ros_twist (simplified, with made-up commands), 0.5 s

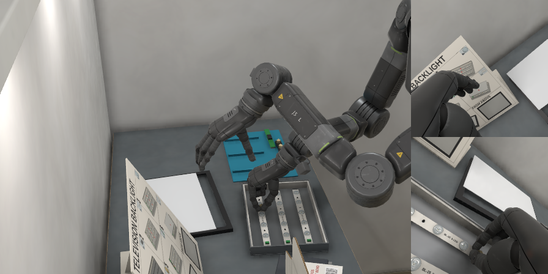R 454 -75 821, 7 -1 -100, 99 -7 7, 0, tips 17 41 123, 17 54 125, 7 45 62, -10 43 55, -22 42 50. L 554 65 1053, 0 0 -100, -100 0 0, 96, tips 15 12 123, 21 -106 124, 4 -106 125, -13 -107 122, -28 -104 102. Base. Camera 685 1439 1827, -5 -89 -46, -99 9 -5

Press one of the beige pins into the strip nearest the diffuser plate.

right_twist: {linear: {x: 0.000, y: 0.001, z: 0.002}, angular: {x: 0.00, y: 0.00, z: 0.00}}
right_gripper: {position: 0.000}
right_thumb: {thumb_x: -0.001, thumb_y: -0.001, thumb_z: 0.002}
right_index: {index_x: -0.001, index_y: 0.003, index_z: 0.002}
right_middle: {middle_x: 0.000, middle_y: 0.000, middle_z: 0.000}
right_ring: {ring_x: 0.000, ring_y: 0.000, ring_z: 0.000}
right_little: {little_x: 0.000, little_y: 0.000, little_z: 0.000}
left_twist: {linear: {x: -0.001, y: -0.001, z: 0.000}, angular: {x: 0.00, y: 0.00, z: 0.00}}
left_gripper: {position: 0.096}
left_thumb: {thumb_x: 0.000, thumb_y: 0.000, thumb_z: 0.000}
left_index: {index_x: 0.000, index_y: 0.000, index_z: 0.000}
left_middle: {middle_x: 0.000, middle_y: 0.000, middle_z: 0.000}
left_ring: {ring_x: 0.000, ring_y: 0.000, ring_z: 0.000}
left_little: {little_x: 0.000, little_y: 0.000, little_z: 0.000}
cmd_vel: {linear: {x: 0.000, y: 0.000}, angular: {z: 0.000}}
